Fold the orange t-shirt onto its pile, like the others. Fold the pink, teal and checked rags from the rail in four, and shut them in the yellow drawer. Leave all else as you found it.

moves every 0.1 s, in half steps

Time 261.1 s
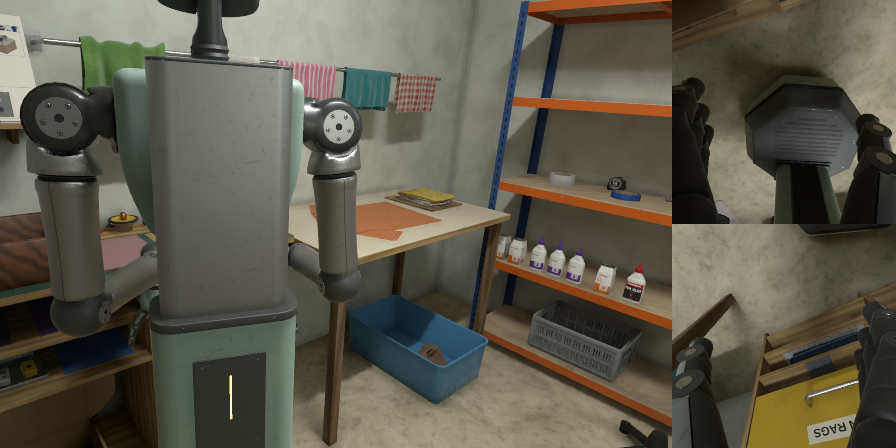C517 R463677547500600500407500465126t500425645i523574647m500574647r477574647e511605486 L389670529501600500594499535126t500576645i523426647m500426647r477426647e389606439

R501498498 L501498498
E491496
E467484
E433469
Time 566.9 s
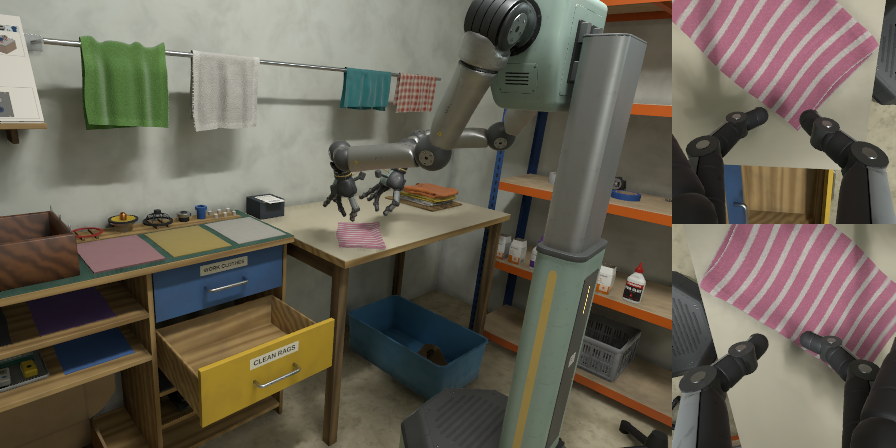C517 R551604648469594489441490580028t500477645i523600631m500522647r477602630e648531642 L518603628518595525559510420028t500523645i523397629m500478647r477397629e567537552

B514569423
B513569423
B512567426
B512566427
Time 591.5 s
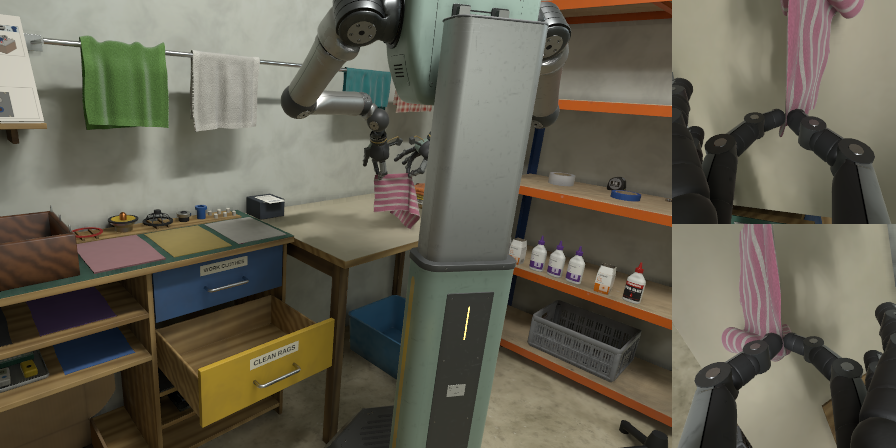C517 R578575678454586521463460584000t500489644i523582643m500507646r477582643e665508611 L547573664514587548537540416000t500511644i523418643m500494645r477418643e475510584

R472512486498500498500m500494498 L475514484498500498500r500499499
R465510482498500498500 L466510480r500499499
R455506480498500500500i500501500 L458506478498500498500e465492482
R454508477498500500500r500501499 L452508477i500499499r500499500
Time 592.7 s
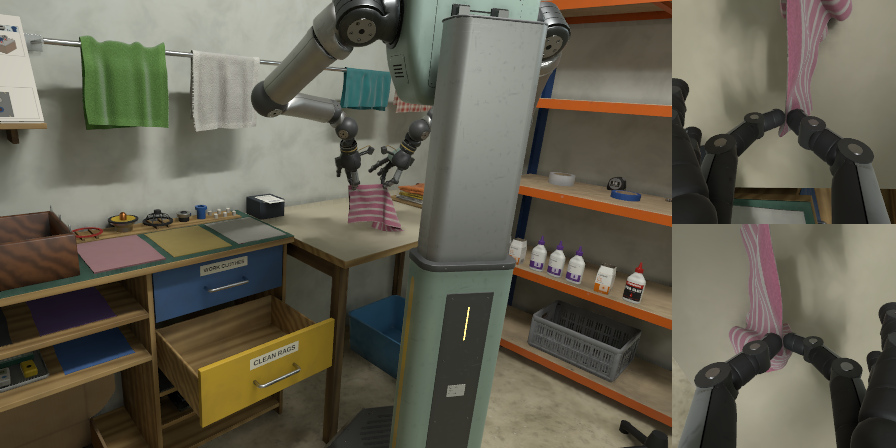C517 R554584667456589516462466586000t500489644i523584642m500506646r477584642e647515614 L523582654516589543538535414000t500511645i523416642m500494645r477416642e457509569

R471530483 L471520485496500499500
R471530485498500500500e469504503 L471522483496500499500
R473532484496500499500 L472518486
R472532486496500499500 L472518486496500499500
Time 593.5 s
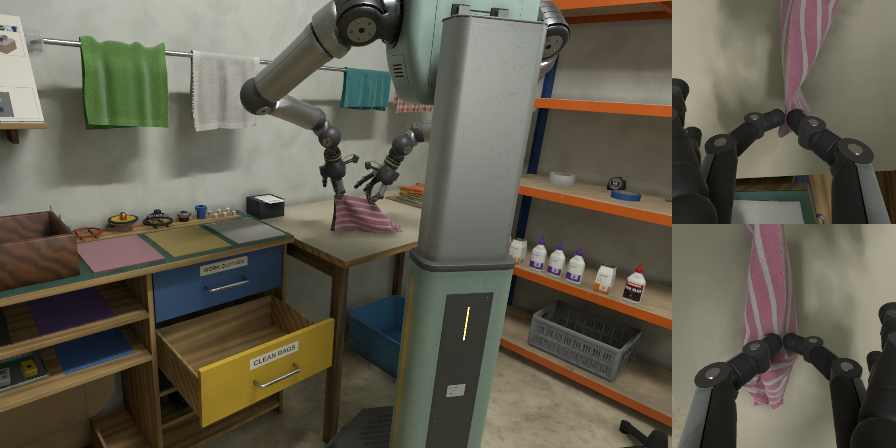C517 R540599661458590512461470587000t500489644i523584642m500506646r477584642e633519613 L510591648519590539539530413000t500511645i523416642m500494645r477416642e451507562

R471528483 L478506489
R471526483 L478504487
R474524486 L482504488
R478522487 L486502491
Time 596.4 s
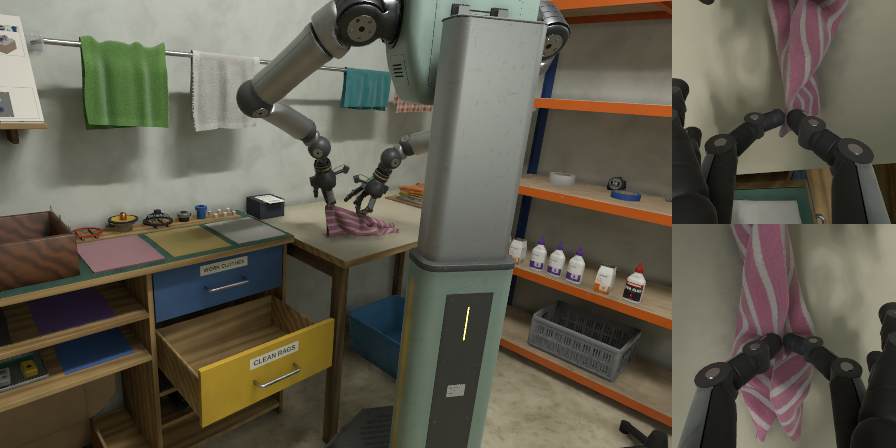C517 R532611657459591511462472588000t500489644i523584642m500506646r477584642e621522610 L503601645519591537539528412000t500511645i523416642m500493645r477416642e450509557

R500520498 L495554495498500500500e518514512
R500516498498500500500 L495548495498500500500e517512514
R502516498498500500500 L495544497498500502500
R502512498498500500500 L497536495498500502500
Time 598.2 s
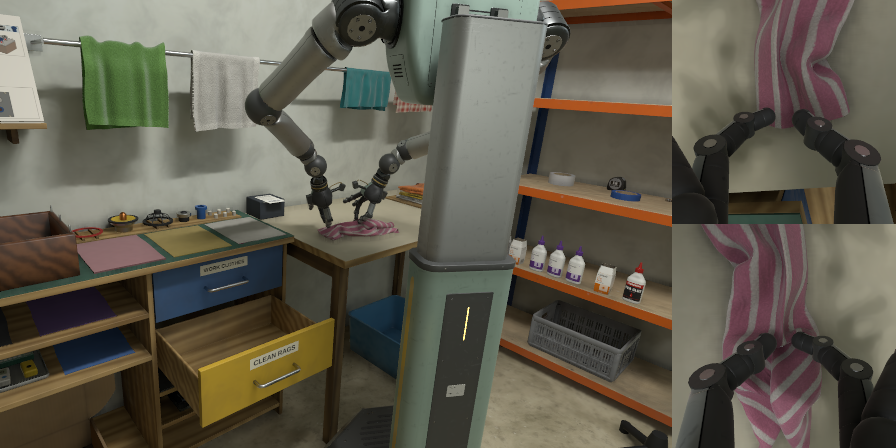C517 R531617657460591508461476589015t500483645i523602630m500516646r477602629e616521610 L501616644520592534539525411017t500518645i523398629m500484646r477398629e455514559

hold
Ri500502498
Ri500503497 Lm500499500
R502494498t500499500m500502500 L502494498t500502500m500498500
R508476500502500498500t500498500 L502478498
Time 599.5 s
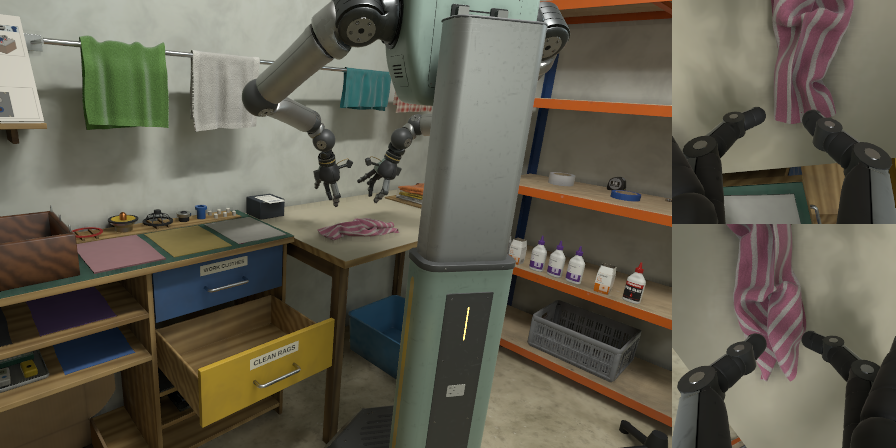C517 R546594660467594509463478590032t500475645i523600631m500524647r477602629e633517615 L507594647518593531540522411033t500526645i523398629m500476647r477397629e453508564

R573464512497504493500t500499500m500501500 L552466524498500500500
R577468513497506493500t500497500m500502500 L557468527t500502500m500498500
R579468514497506493500t500499500m500501500 L561470530498498502500
R579472514495504493500t500498500m500502500e543472512 L563474530t500502500m500498500
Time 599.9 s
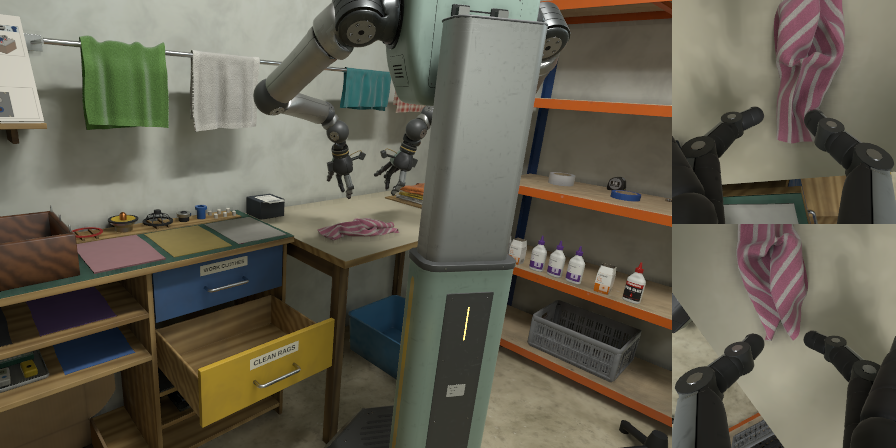C517 R562587663472596509465481592035t500473645i523600631m500526647r477602629e643514616 L519588653518594530541521411036t500528645i523398629m500474647r477397629e460507573

R579474514495504493500m500501500e547458519 L563476530498498500500
R579478514497504493500t500498500m500502500e549452521 L561482530498498500500
R575478513497504493500e547450519 L560482532498498502500t500501500m500499500
R573480514497504493500e543448518 L561484530498498502500
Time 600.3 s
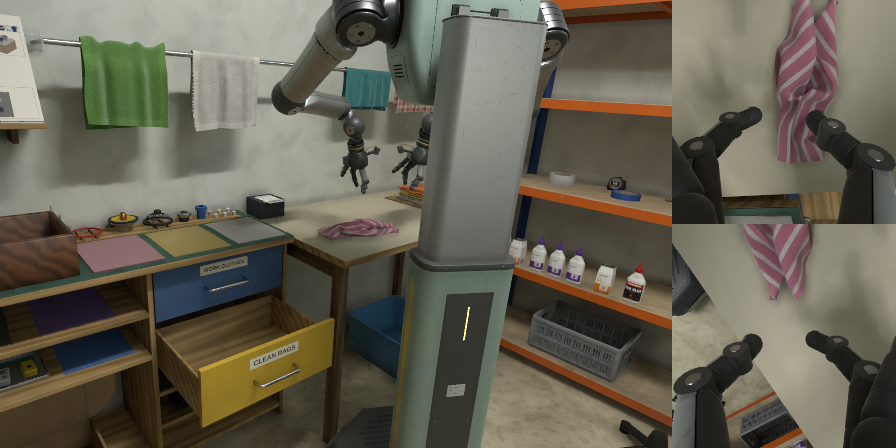C517 R579582667477597508467485593039t500471645i523600631m500527647r477602629e654504619 L532584660517594529542519411039t500529645i523398629m500473647r477397629e471507583

R573482514499504494500e542448513 L561482530498498500500
R573482514499504494500e539456507 L563486530498496500500
R571482514497504493500e534458505 L564484533498496502500
R573486514497504493500e531466501 L567488531
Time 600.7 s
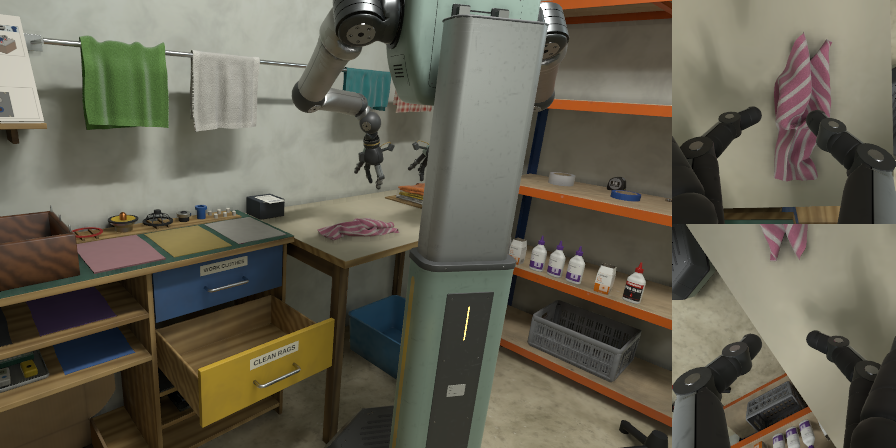C517 R595579670482598507470487595039t500471645i523600631m500528647r477602629e664494621 L546581668516595527544517412040t500529645i523398629m500472647r477397629e485505592

R573486514499502494500e528476496 L568488534498498500500
R567490513499502494500e523478497 L562492532496496499500
R559492511499502496500e520472500 L557492529
R547494508499502496500e514476501 L546494523500498500500
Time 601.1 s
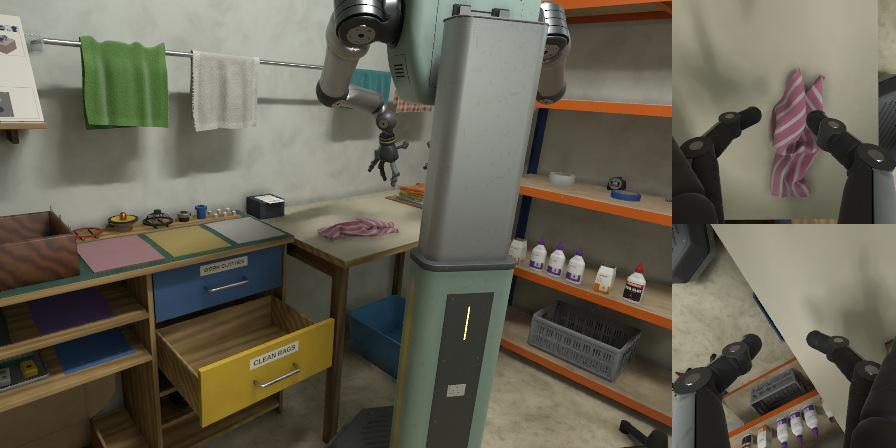C517 R610577674486599507471489595040t500471645i523600631m500528647r477602629e671488619 L560579675515596525546515412040t500529645i523398629m500472647r477397629e501500600

R533494507501502496500 L533494516500498500500
R516496502 L515496505
hold
L497498497
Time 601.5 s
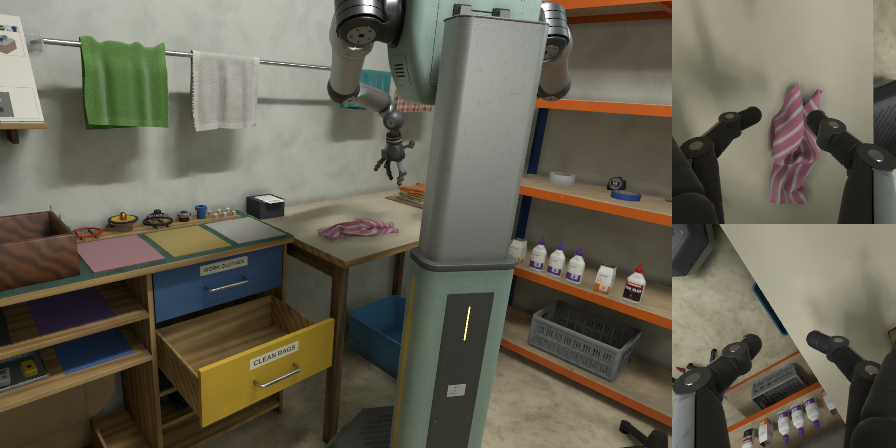C517 R615576675487599507472490595040t500471645i523600631m500528647r477602629e673486619 L565579678515596525546515413040t500529645i523398629m500472647r477397629e507498601

hold
hold
hold
hold
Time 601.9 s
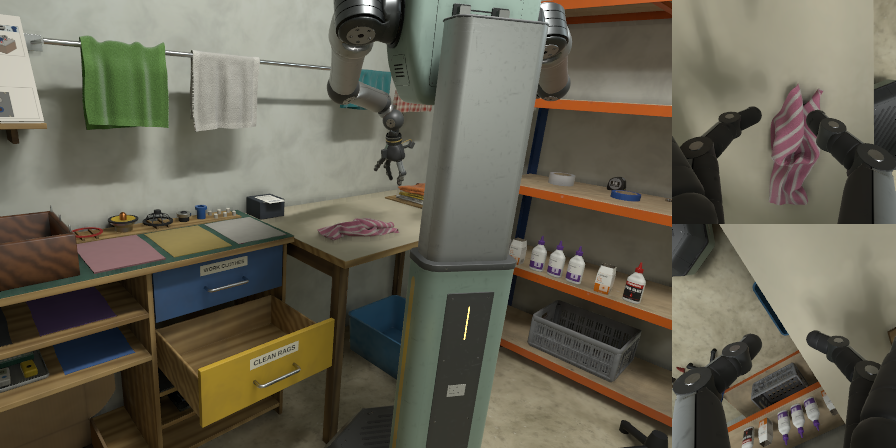C517 R615576675488599507472490595040t500471645i523600631m500528647r477602629e673486619 L565579678515596525546515413040t500529645i523398629m500472647r477397629e507498601

R497498495 L497498495
hold
hold
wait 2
R498500498 L498500498
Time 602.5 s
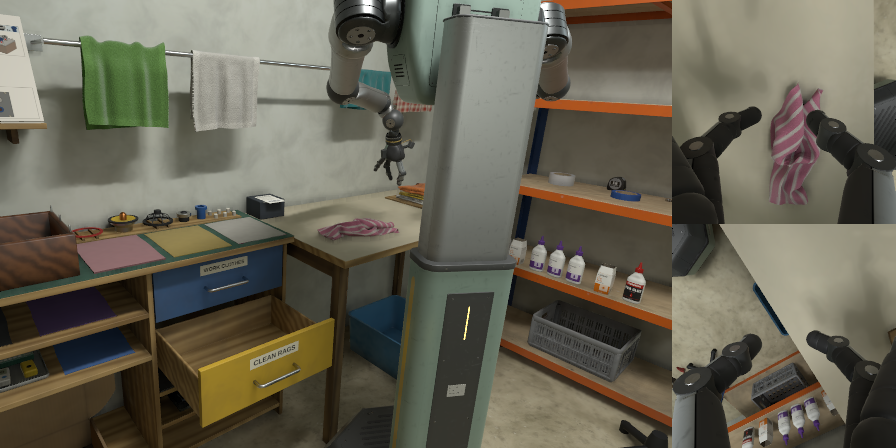C517 R615576675488599507472490595040t500471645i523600631m500528647r477602629e673487619 L565579678515596525546515413040t500529645i523398629m500472647r477397629e507498601

R498512498e493516505 L498512498e507510504
R498528498e493532505 L497528495e505528503
R498542498e493544505 L497542495e508538502
R498548500e491544502 L498548498e510540500
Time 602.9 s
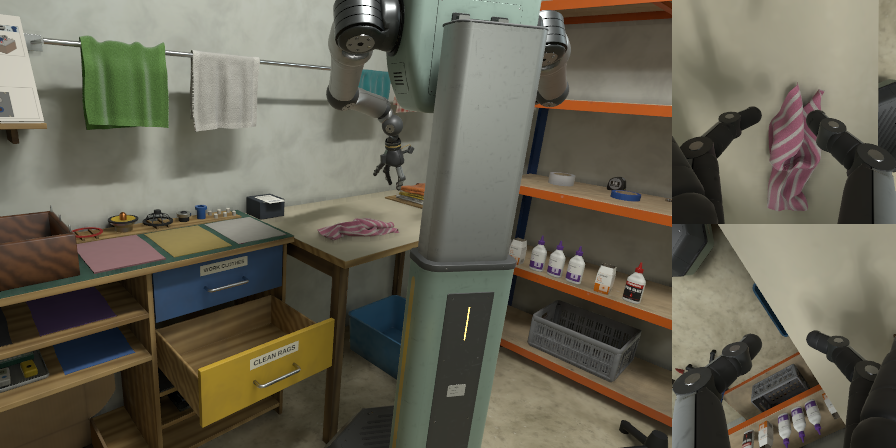C517 R615582675488599507472490595040t500471645i523600631m500528647r477602629e673492619 L565585677515596525546515413040t500529645i523398629m500472647r477397629e507504601

R498540498e493540503 L498540498e508536502
R499536496e495538503 L499536496e506536501
R499534496e495540503 L497534495e506536501
R499534496e493540503 L497536495e508536502
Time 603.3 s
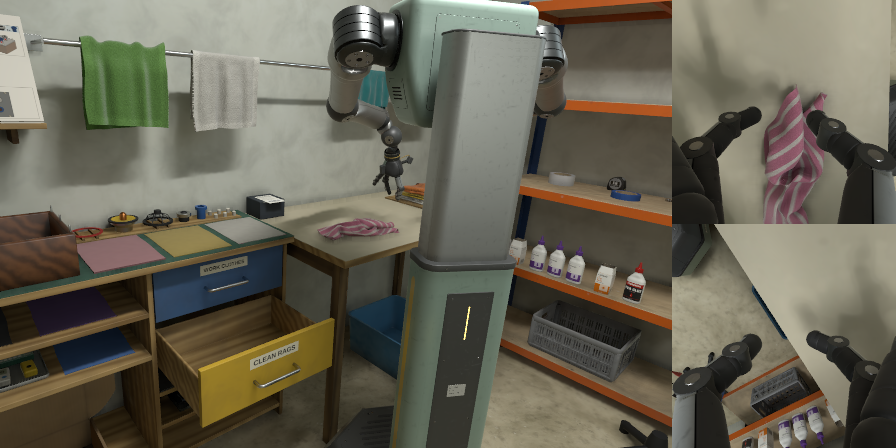C517 R615591675488599507472490595040t500471645i523600631m500528647r477602629e672501619 L565593677515596525546515413040t500529645i523398629m500472647r477397629e508513601

R498532498e495536505 L498532498e507532504
R498536498e495538505 L498534498e507536504
R498532498e495540503 L498532498e505536503
R498524498e497536503 L499524496e503532505
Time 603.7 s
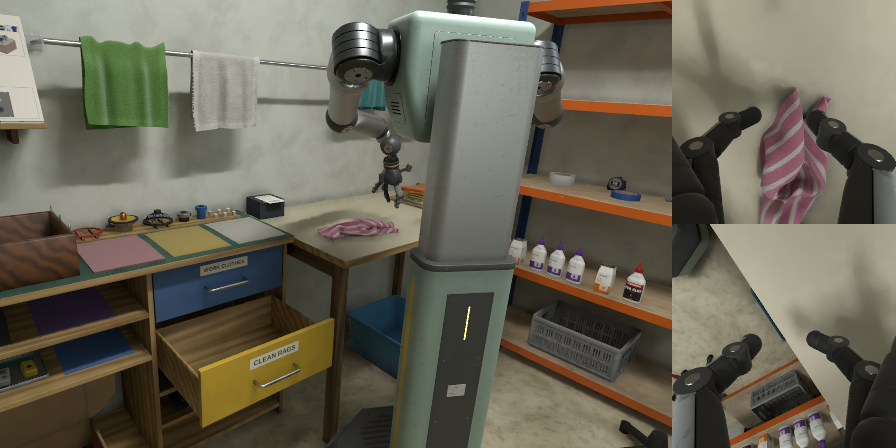C517 R615600675488599507472490595040t500471645i523600631m500528647r477602629e672509619 L565602678515596525546515413040t500529645i523398629m500472647r477397629e508521601

Re497520505 L499508496e503516505
Le505502503
R498496498
hold
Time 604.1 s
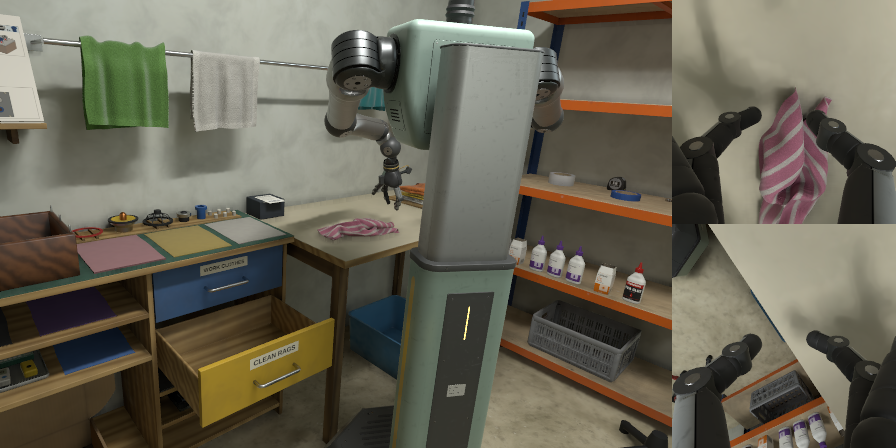C517 R615601675488599507472490595040t500471645i523600631m500528647r477602629e673511619 L565603677515596525546515413040t500529645i523398629m500472647r477397629e507523602

hold
L496514499498502498500
L494528499497504495500
L495538497496504491500
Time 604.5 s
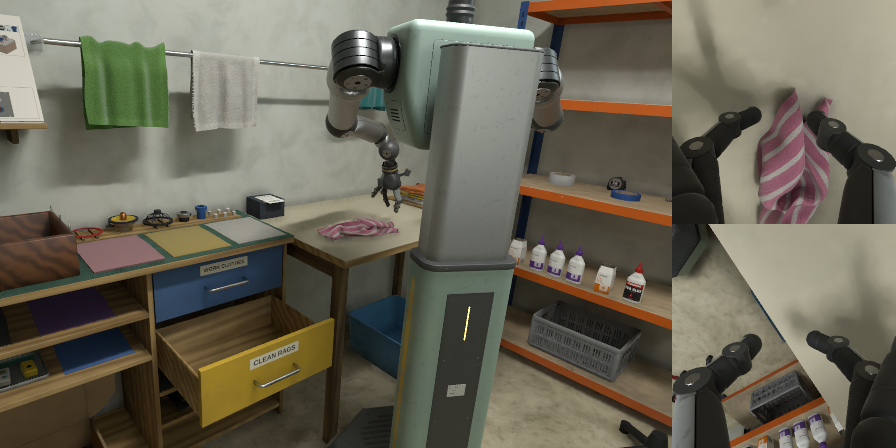C517 R615601675488599507472490595040t500471645i523600631m500528647r477602629e673511619 L564607678517596523545513412040t500529645i523398629m500472647r477397629e508524601

L495544497496504489500t500499500m500502500
L495550497494506488500m500501500
L497550497494506490500
L497540497495504493500
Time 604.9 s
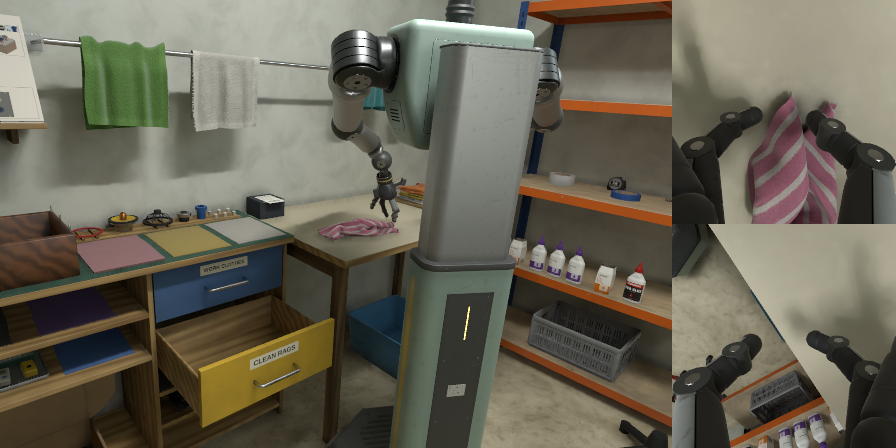C517 R615601675488599507472490595040t500471645i523600631m500528647r477602629e673511619 L564618678525595518543506410038t500529645i523398629m500473647r477397629e514525601

L494522507499500494500
L497518503499500494500e567478505
L513524489499502496500e539504492
L514530474497502497500e497540479
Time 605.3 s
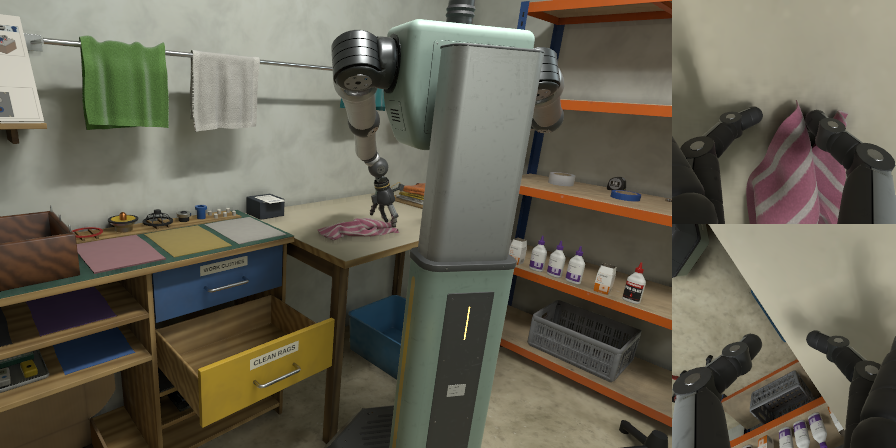C517 R615601675488599507472490595040t500471645i523600631m500528647r477602629e673511619 L564622680529594517542503409038t500529645i523398629m500473647r477397629e525523601

L489516485496500499500e475550476
L477504493496498499500e481532483
Le495510495
hold
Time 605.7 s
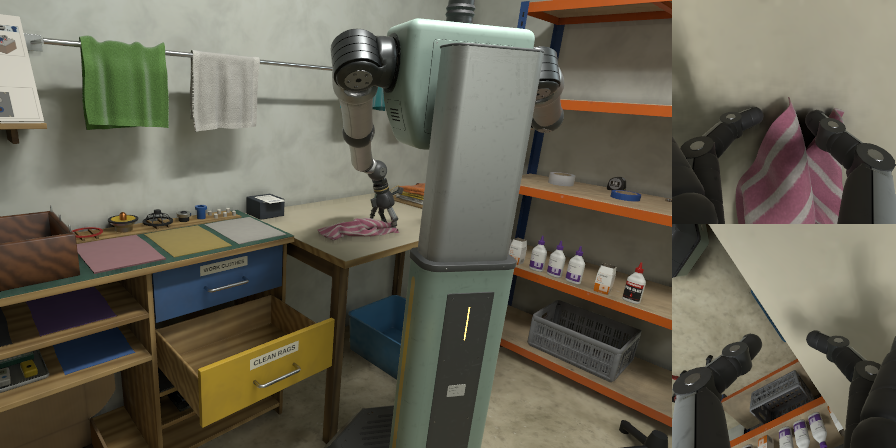C517 R615601675488599507472490595040t500471645i523600631m500528647r477602629e673511619 L564625678531594514542499409038t500529645i523398629m500474646r477397629e521530597

hold
hold
hold
L493500494m500499501
L493498492m500498501
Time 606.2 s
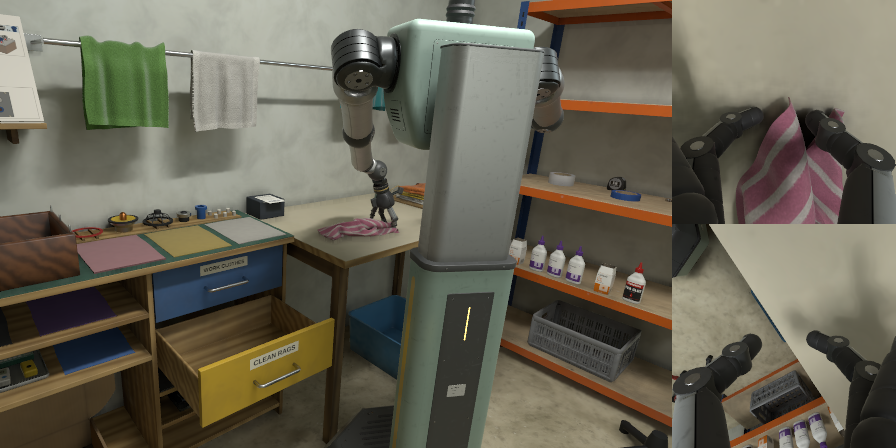C517 R615601675488599507472490595040t500471645i523600631m500528647r477602629e673512619 L564625678531594514542499409037t500529645i523398629m500474646r477397629e521530597

R498498498
hold
L495500495
hold
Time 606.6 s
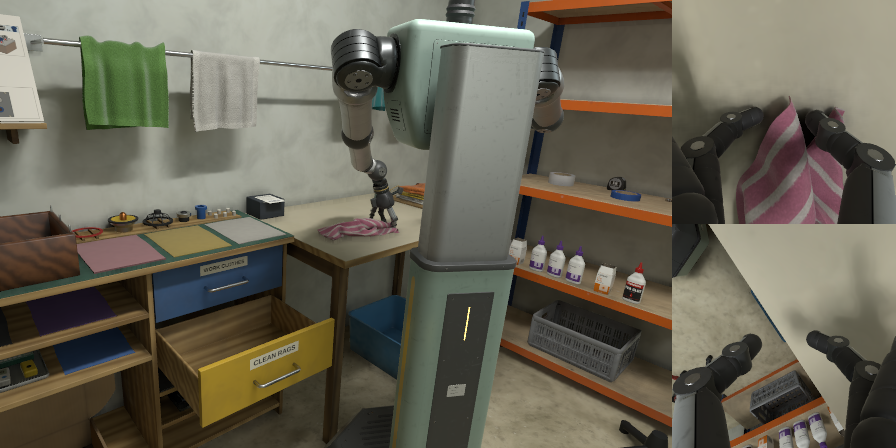C517 R615601675488599507472490595040t500471645i523600631m500528647r477602629e673512619 L564625678531594514542500409037t500529645i523398629m500474647r477397629e520531597

hold
hold
L495498493t500497500m500501500
Lt500496499i500501501m500506499r500501501
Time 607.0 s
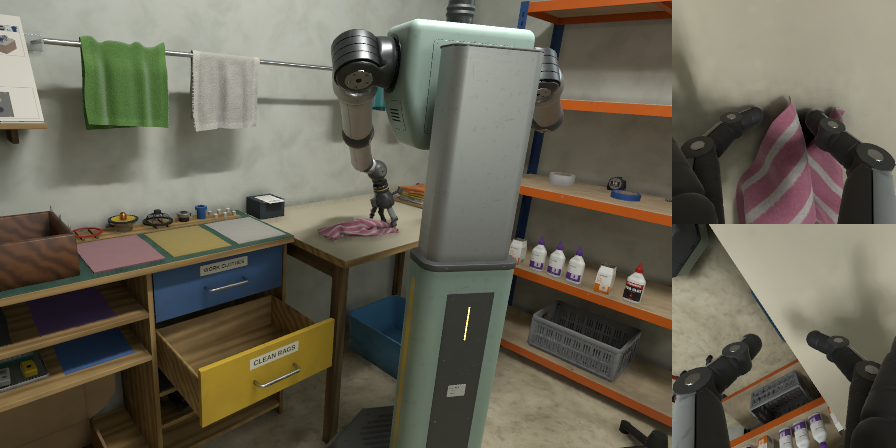C517 R615601675488599507472490595040t500471645i523600631m500528647r477602629e673512619 L564625678531594514542500409037t500529645i523398629m500474647r477397629e520531597

Lt500491497i500506505m500514496r500505504
Lt500486496m500520493r500506505
Li500506505m500517494r500506505
Lt500490498i500506505m500510497r500506505
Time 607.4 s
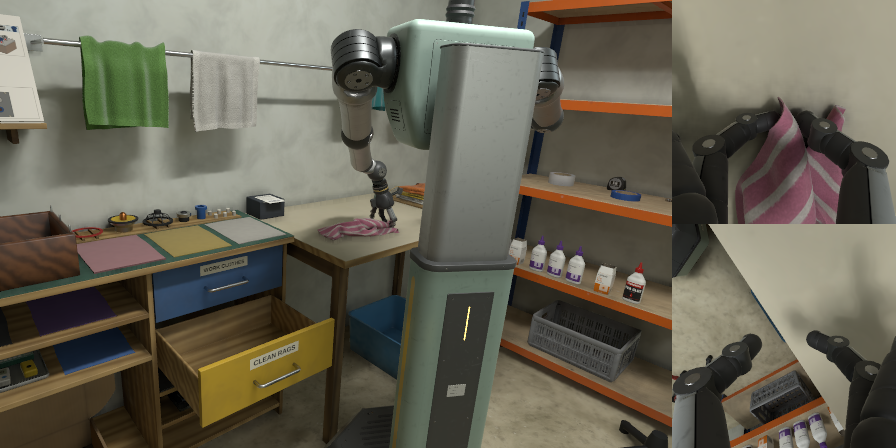C517 R615601675488599507472490595040t500471645i523600631m500528647r477602629e673512619 L563626677530594514542499409008t500517642i523403634m500492641r477403633e520531597

L499496496t500499501i500506505m500497503r500506505
Lt500503502i500507505m500491505r500507505
L499498496t500503502i500501501m500493504r500505503
L499498496i500498498r500501500
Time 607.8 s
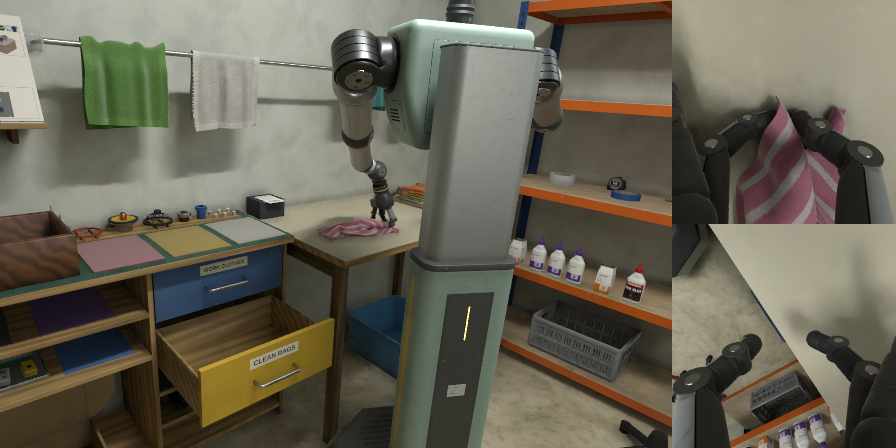C517 R615601675488599507472490595040t500471645i523600631m500528647r477602629e673511619 L564626678530594514542500409009t500515642i523409639m500489644r477409639e521530597

Lt500507503i500489491m500492502r500490492
L499500494t500510503m500491502r500487490
L497496493t500511503i500490492m500491502r500490492
L497498493t500511502i500494495m500493501r500495496
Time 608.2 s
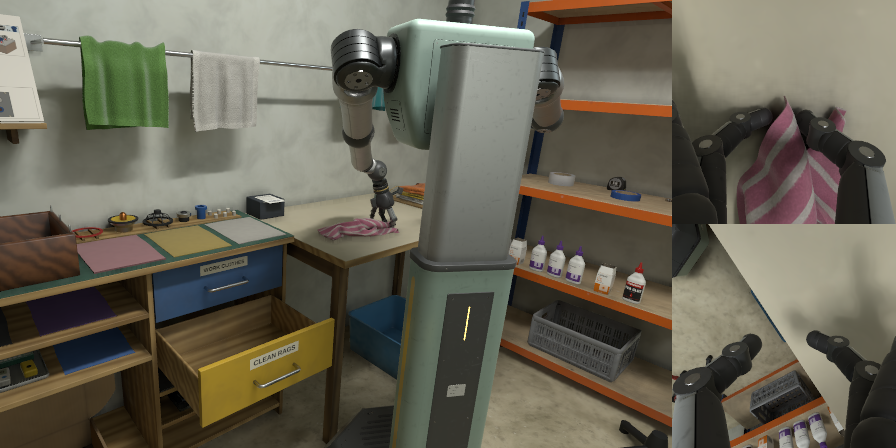C517 R615601675488599507472490595040t500471645i523600631m500528647r477602629e673512619 L564625678531594514542500409023t500521644i523402633m500481646r477399631e521530597

Lt500508502
Lt500507502i500497498
hold
L498500491t500501500m500501500
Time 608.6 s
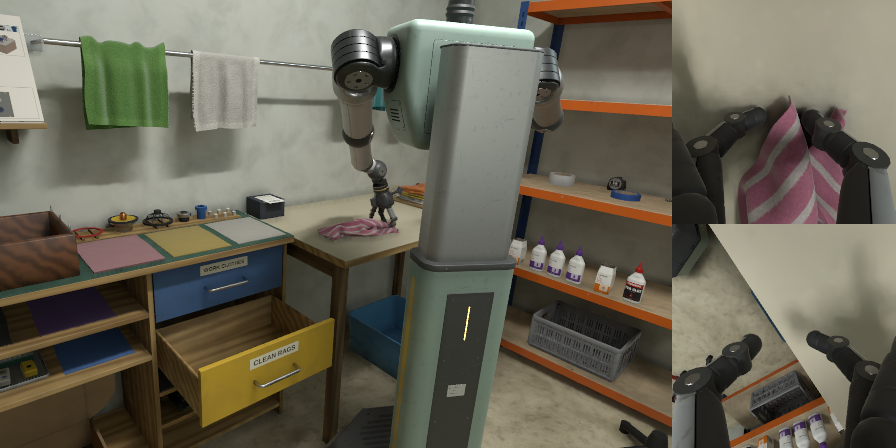C517 R615601675488599507472490595040t500471645i523600631m500528647r477602629e673512619 L564625678531594514542500409031t500525645i523398630m500477647r477397629e521530598

L496500489t500494498i500501500m500509498r500502502
L492500488t500490497i500504504m500514496r500506505
L490500490t500487496i500507505m500518494r500506505
Lt500488496i500507505m500515494r500506505
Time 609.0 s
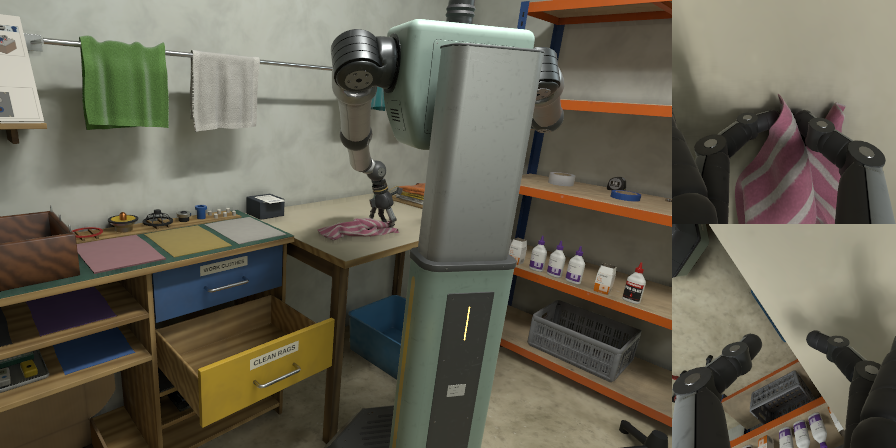C517 R615601675488599507472490595040t500471645i523600631m500528647r477602629e673512619 L563626677530594514542500409006t500516642i523405635m500492642r477403633e519532596

Lt500494499i500506505m500504499r500506505
Lt500500501i500507504m500495503r500507505
L497496493t500501502i500506504m500494504
Li500503502m500496502r500502501
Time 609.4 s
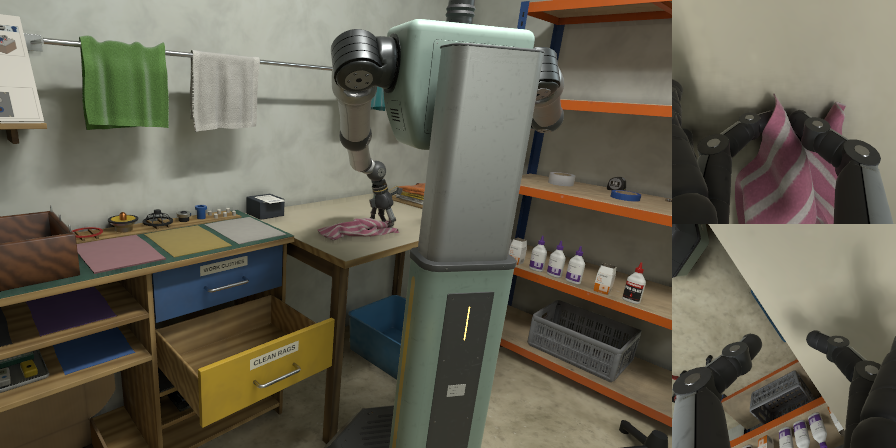C517 R615601675488599507472490595040t500471645i523600631m500528647r477602629e673511619 L563626677530594514542500409005t500513643i523412640m500491644r477409639e519532596

Lt500499500i500504502m500501500r500503502
Lt500498500i500503501m500503499r500504502
Li500503501r500505503
Lt500498500i500504502
Lt500498500m500502500r500505503
hold
Lt500497499i500502501m500504499
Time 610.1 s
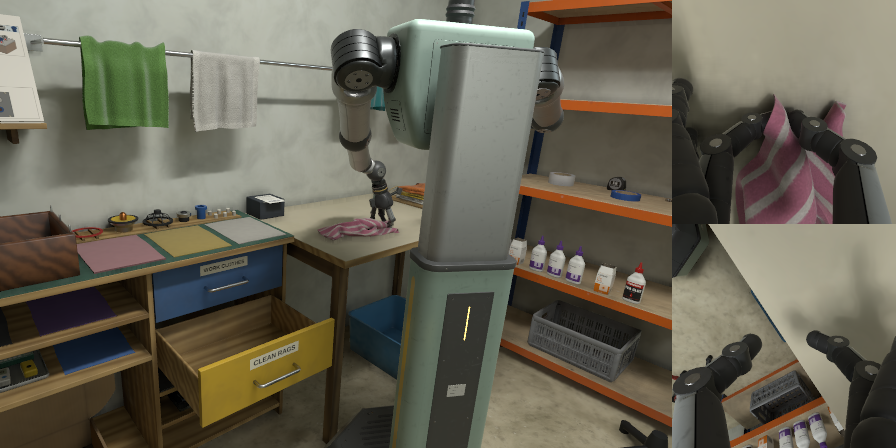C517 R615601675488599507472490595040t500471645i523600631m500528647r477602629e673512619 L563626677530594514542500409000t500511643i523419644m500493644r477414641e519533596

Lt500495499i500502501m500506498r500505502
Lt500494498i500503501m500508497
Lt500493497m500510496r500505503
Lt500491497m500512495r500507504
Lt500491496m500513494
Lr500505502
Lt500490496
Lr500505502
Lr500506503
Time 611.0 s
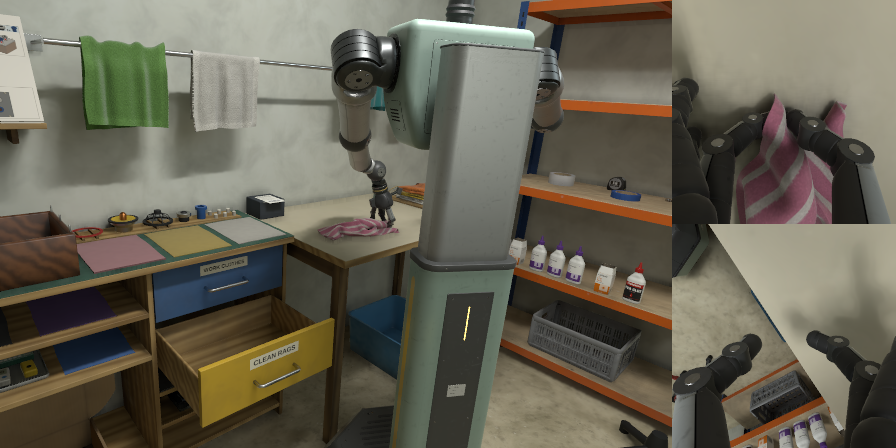C517 R615601675488599507472490595040t500471645i523600631m500528647r477602629e673512619 L563626677530594514542500409000t500510643i523422645m500493644r477416642e519533596

Lm500514494
hold
Lr500506503
hold
L499494494
L497482493500500500500
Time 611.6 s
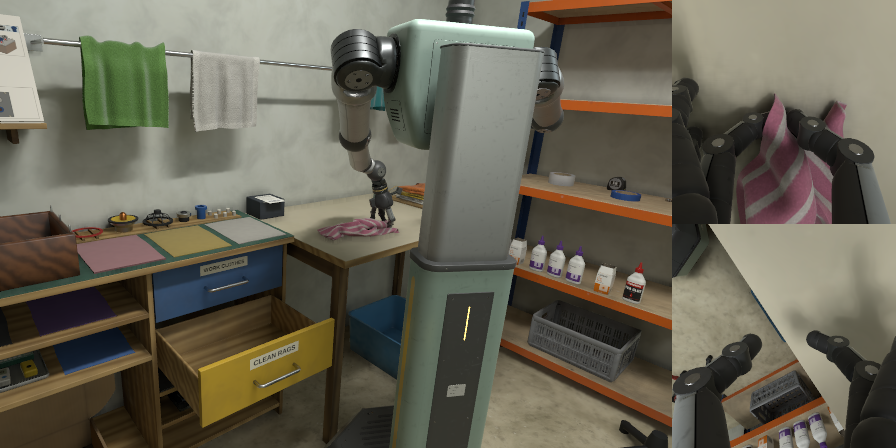C517 R615601675488599507472490595040t500471645i523600631m500528647r477602629e673512619 L563625677530594514542500409000t500510644i523422645m500493644r477417643e518533596

L497470493502500500500
L493460494504500501500t500491496i500501501m500512494
L489456493505500503500t500495498m500507497
L487458495505500503500t500497499m500504499
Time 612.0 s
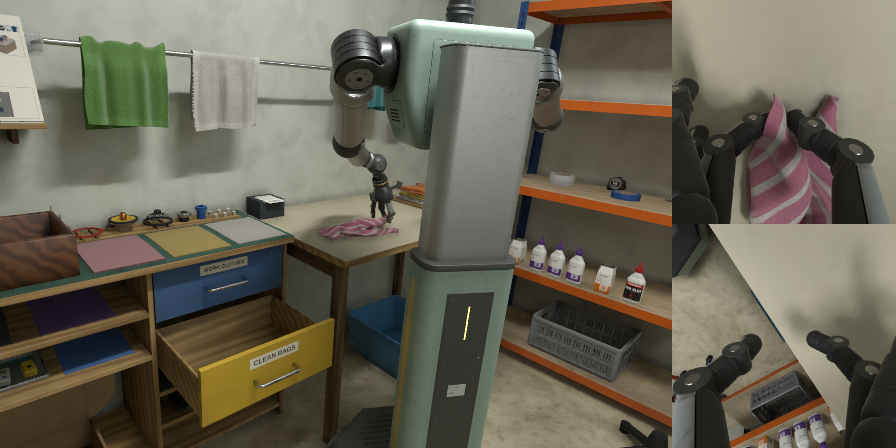C517 R615601675488599507472490595040t500471645i523600631m500528647r477602629e673512619 L562619677529594516542503409000t500510644i523422645m500493644r477422645e513538592

L482464496505502503500i500499499r500499500
L476466497505502505500i500498499
L470468495505502505500t500496499r500498499
L464470496505502503500i500498499m500505498
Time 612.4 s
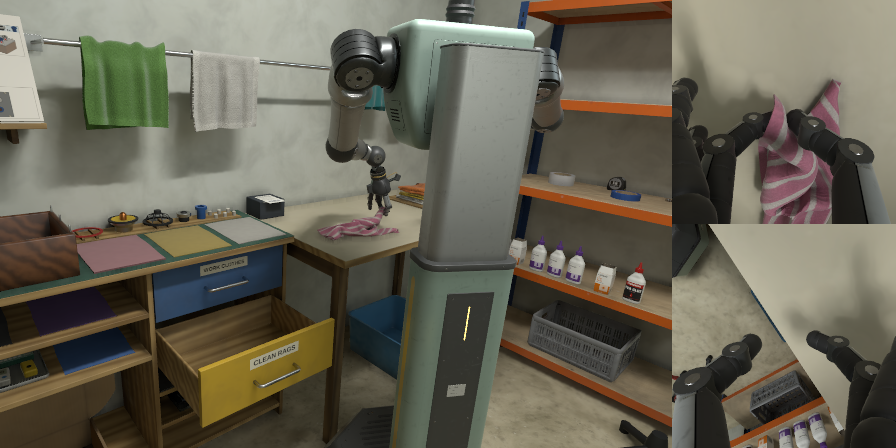C517 R615601675488599507472490595040t500471645i523600631m500528647r477602629e673512619 L556611677525595521541509409000t500511644i523421645m500493645r477421645e508541590

L462474496503500503500
L460478495503500505500
L462482494503502503500t500496498
L468486495503502503500
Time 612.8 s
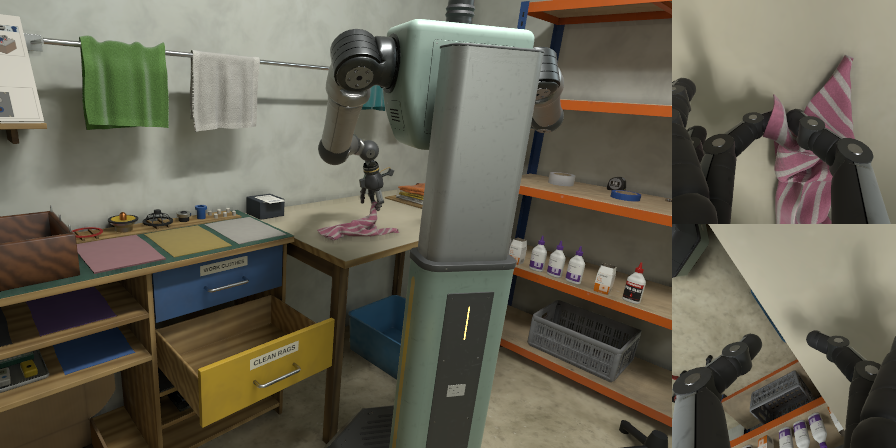C517 R615601675488599507472490595040t500471645i523600631m500528647r477602629e673512619 L548606676523594524540513409000t500510644i523420644m500493645r477420644e503543587

L476490497
hold
hold
hold
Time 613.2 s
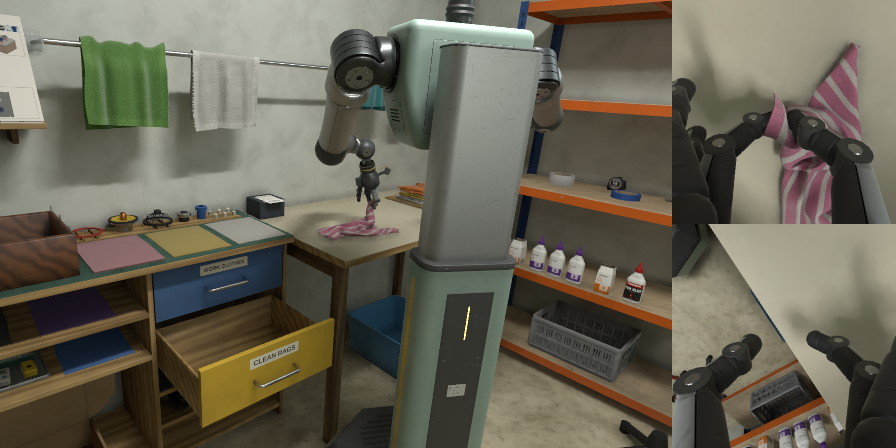C517 R615601675488599507472490595040t500471645i523600631m500528647r477602629e673512619 L545605676522595524540514409000t500510644i523420644m500493645r477420644e501543587

R480498496 L491496496
R461498493 L481494494502500500500
R444498492498500502500 L473492492
R434500491t500501500m500499500 L470490489502500500500
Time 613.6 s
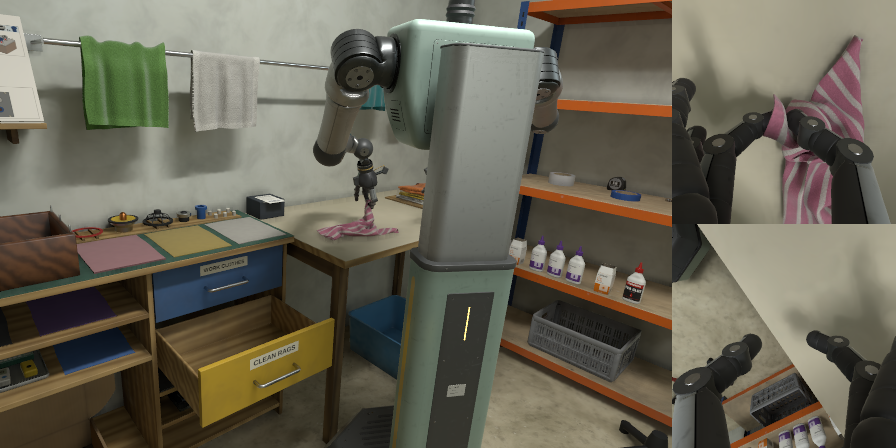C517 R608601674487599506472490595040t500471645i523600631m500528647r477602629e669513621 L542605675522594525540515409000t500510644i523420644m500493645r477420644e499544586

R432502491498500502500e451498526 L470490489502502500500
R437504488498500502500e453492526 L470492489502502500500
R441504489498500502500e454498521 L472490490502502500500
R443506487498500502500 L470490489
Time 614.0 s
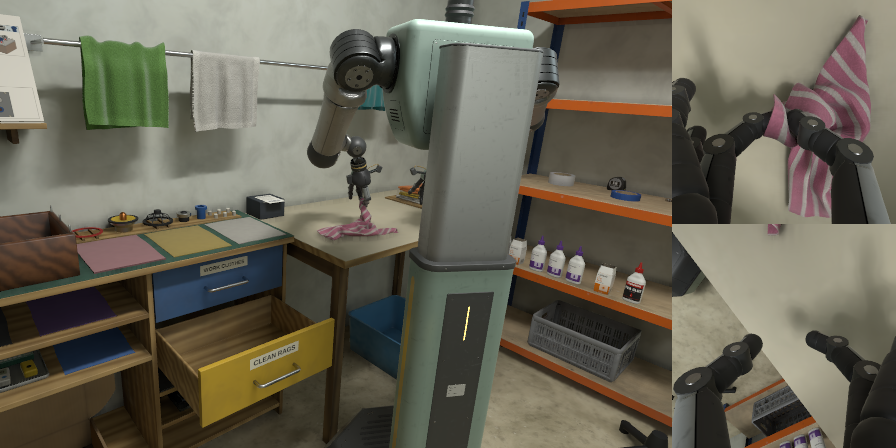C517 R594603673486599504472492596038t500471645i523600631m500527647r477602629e660512626 L536603674521594526538517409000t500510644i523420644m500493645r477420644e495545584

R447508490498500502500 L470490489502500502500
R449510489498500502500m500499500 L472492488503500503500
R449510489498500502500 L472492488
R454510488498500502500 L472492490502502500500
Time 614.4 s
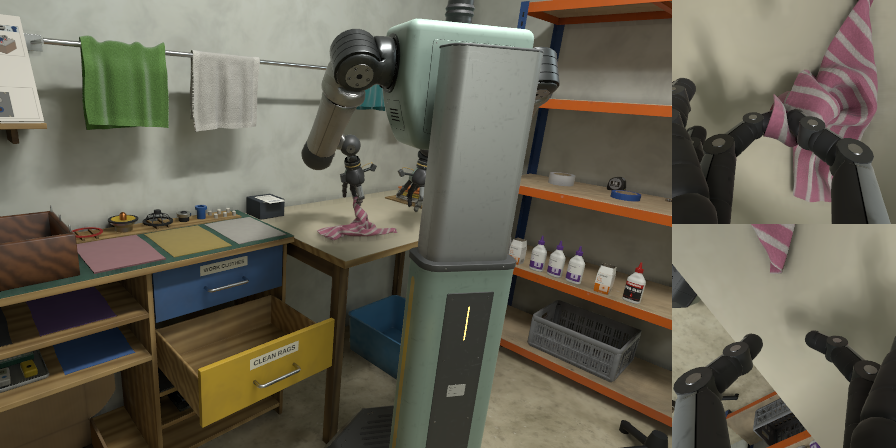C517 R583605671485599502472494596037t500471645i523600631m500527647r477602629e651515628 L529602672520594528538519409000t500510644i523420644m500493645r477420644e491546581

R458512487498500502500 L472490490502502500500
R458516487498500502500 L472492490502502500500e477496495
R462522487496500499500 L474492490
R464530488496500499500 L474492490500502500500
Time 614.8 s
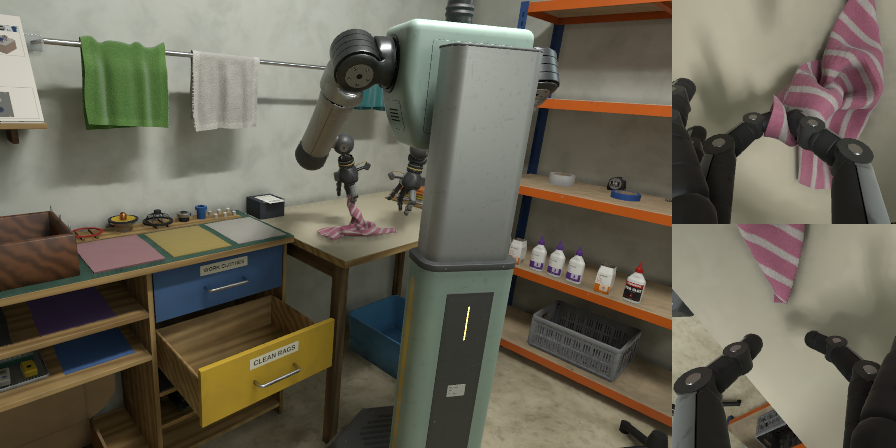C517 R574609669485599500472496596037t500471645i523600631m500526647r477602629e643517629 L523600670520594529537520409000t500510644i523420644m500493645r477420644e487546579

R468536489496500499500 L475492490500502500500
R475538490496500499500 L480494489
R482534490496500499500 L484494490500502500500
R488526491 L489496493e485492503
